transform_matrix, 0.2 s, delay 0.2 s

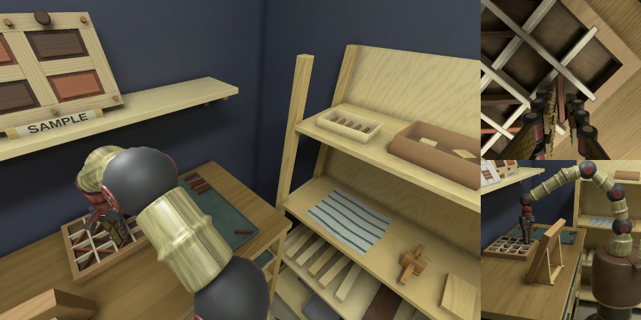R 638 -112 60, -1 0 -100, -91 -41 1, 13. Base. Camera 21 113 771, 38 -71 -59, -88 -48 0
matrix: 0.410 -0.912 -0.013 0.638 -0.912 -0.410 0.002 -0.112 -0.007 0.011 -1.000 0.060; gripper: 0.013
base: 0.000 0.000 0.000

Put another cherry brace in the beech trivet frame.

matrix: 0.301 -0.954 -0.007 0.591 -0.954 -0.301 -0.004 -0.129 0.002 0.008 -1.000 0.080
